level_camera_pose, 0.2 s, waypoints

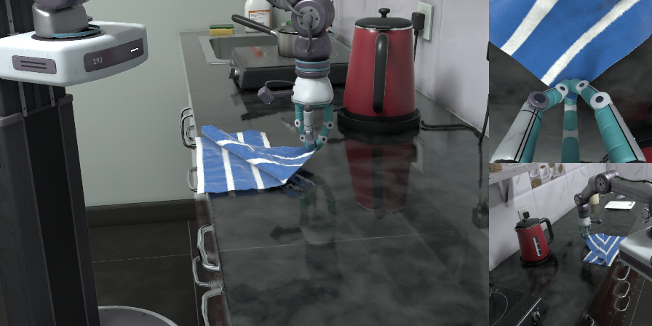R 114 387 1082, 0 100 0, 29 0 96, 0, tips 0 -4 125, 4 2 125, -7 4 126. Camera 429, -1 36 93, 100 2 0
R528597521500600500529500596000t500500500i500500500m500500500

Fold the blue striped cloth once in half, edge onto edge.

R532597520501600499537500593041t500526481i470483471m533480469
